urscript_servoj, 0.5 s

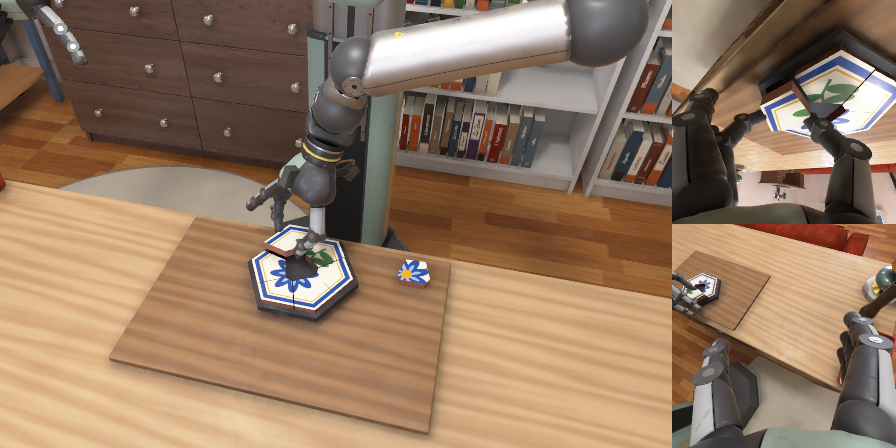R joints -24 60 47 131 -73 4 166, 460 -330 270, 61 46 -64, 60 -80 0, 126, tips 0 -75 145, 23 74 147, 0 74 147, -23 74 147. L joints 84 42 -106 121 -55 -28 38, 475 118 63, 30 -25 -92, 55 83 -5, 43, tips 0 32 145, 23 -79 144, 0 -28 146, -23 -87 142. Torso joints 752. Base. Camera 1019 418 693, -66 -27 -70, -37 93 0
servoj([-0.4205, 1.0419, 0.8165, 2.2883, -1.2677, 0.0643, 2.9052]) # right
rq_move(0) # right
set_thumb([0.000, -0.075, 0.145]) # right
set_index([0.023, 0.074, 0.147]) # right
set_middle([0.000, 0.074, 0.147]) # right
set_ring([-0.023, 0.074, 0.147]) # right
servoj([1.4633, 0.7370, -1.8545, 2.1160, -0.9657, -0.4907, 0.6553]) # left
rq_move(169) # left
set_thumb([0.000, 0.032, 0.145]) # left
set_index([0.023, -0.079, 0.144]) # left
set_middle([0.000, -0.028, 0.146]) # left
set_ring([-0.023, -0.087, 0.142]) # left
set_torso([0.752])
set_base([0.000, 0.000, 0.0000])

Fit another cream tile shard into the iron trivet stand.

servoj([1.4454, 0.7345, -1.8584, 2.0953, -0.9499, -0.4943, 0.6379]) # left
rq_move(199) # left
set_thumb([0.000, 0.020, 0.141]) # left
set_middle([0.000, -0.008, 0.140]) # left
set_ring([-0.023, -0.086, 0.142]) # left
set_base([0.000, 0.000, -0.0004])
